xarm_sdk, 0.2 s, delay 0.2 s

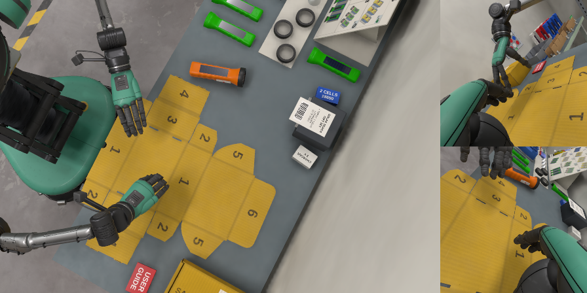R 603 -85 99, 1 0 -100, 21 98 0, 96, tips 15 -12 123, 21 105 124, 4 106 125, -13 107 122, -28 104 102. L 472 93 108, 31 -38 -87, -54 69 -49, 96, tips 15 12 123, 21 -106 124, 4 -106 125, -13 -107 122, -28 -104 102. Base. Camera 829 -69 1339, -7 16 -99, 91 42 0
right.set_servo_cartesian([602.5, -84.7, 99.3, -180.0, 0.6, 168.0])
right.set_gripper_position(850)
right.move_thumb(15.0, -11.9, 123.1)
right.move_index(21.1, 105.5, 124.3)
right.move_middle(4.0, 106.2, 125.3)
right.move_ring(-12.5, 106.6, 121.6)
right.move_little(-28.2, 104.3, 102.2)
left.set_servo_cartesian([472.2, 93.4, 107.9, -150.7, 0.4, -141.7])
left.set_gripper_position(850)
left.move_thumb(15.0, 11.9, 123.1)
left.move_index(21.1, -105.5, 124.3)
left.move_middle(4.0, -106.1, 125.3)
left.move_ring(-12.6, -106.7, 121.6)
left.move_little(-28.1, -104.3, 102.3)
base.move(0.0, 0.0, 0.0)

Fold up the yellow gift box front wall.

right.set_servo_cartesian([601.9, -74.2, 78.6, -180.4, 0.3, 168.0])
right.set_gripper_position(832)
right.move_thumb(14.6, -7.6, 124.6)
right.move_index(21.1, 100.7, 125.7)
right.move_middle(4.0, 101.1, 125.5)
right.move_ring(-12.5, 101.6, 121.7)
right.move_little(-28.2, 101.4, 104.2)
left.set_servo_cartesian([452.8, 84.1, 88.5, -150.7, 0.4, -141.7])
left.set_gripper_position(621)
left.move_thumb(15.1, -3.2, 124.3)
left.move_index(21.0, -90.0, 125.6)
left.move_middle(4.0, -91.9, 125.3)
left.move_ring(-12.5, -89.8, 121.6)
left.move_little(-27.6, -93.9, 107.3)
base.move(0.0, -0.1, 0.0)
